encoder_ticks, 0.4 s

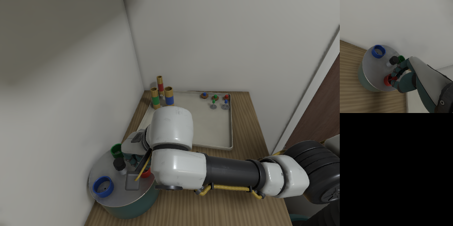R joints 66 -16 55 -33 -83 30, 719 -139 910, 0 -7 -100, 91 -42 3, 8, tips 15 35 124, 24 57 125, 6 59 126, -10 42 57, -22 42 51. Torso joints 240. Base. Camera 583 106 1325, 12 -74 -67, -99 -9 -9
2799,1868,2675,1677,1107,2386,8,15,35,124,24,57,125,6,59,126,-10,42,57,-22,42,51,240,0,0,2048

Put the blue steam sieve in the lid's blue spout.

2812,1876,2707,1680,1064,2375,23,15,28,124,24,65,125,6,67,126,-10,42,62,-22,39,58,240,0,0,2048
